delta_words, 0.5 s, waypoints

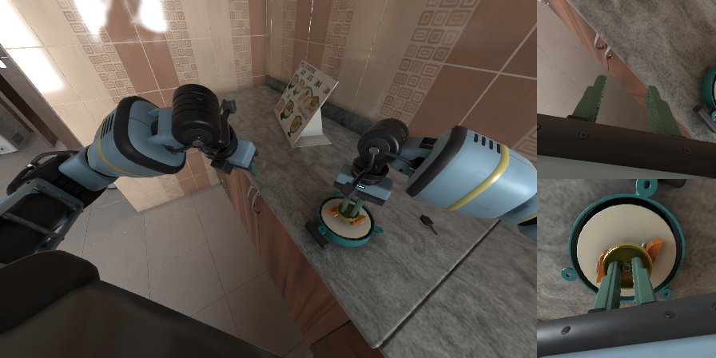R 216 387 297, 0 100 0, -83 0 56, 15. L -62 296 361, 23 86 47, 91 -1 -42, 49. Base. Head 17 43. Camera 449, 0 68 73, 100 0 0

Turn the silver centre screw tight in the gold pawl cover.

R left 1 down 5 ccw 25 L right 0 B500500500 E501500
